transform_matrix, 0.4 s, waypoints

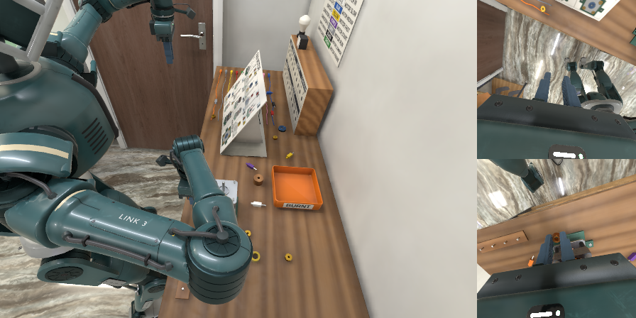R 318 -125 83, 0 1 -100, 46 89 1, 15. L 360 299 324, 1 -1 -100, -27 -96 0, 23. Base. Camera 253 -538 687, 30 62 -72, 93 -37 7
right matrix: -0.890 0.456 0.003 0.318 0.457 0.890 0.013 -0.125 0.003 0.013 -1.000 0.083; gripper: 0.015
left matrix: 0.963 -0.271 0.009 0.360 -0.270 -0.963 -0.007 0.299 0.011 0.004 -1.000 0.324; gripper: 0.023
base: 0.000 0.000 0.000

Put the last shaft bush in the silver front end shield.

right matrix: -0.660 0.751 0.006 0.362 0.751 0.660 0.008 -0.133 0.002 0.010 -1.000 0.170; gripper: 0.007
left matrix: 0.963 -0.270 0.009 0.360 -0.270 -0.963 -0.007 0.299 0.011 0.004 -1.000 0.324
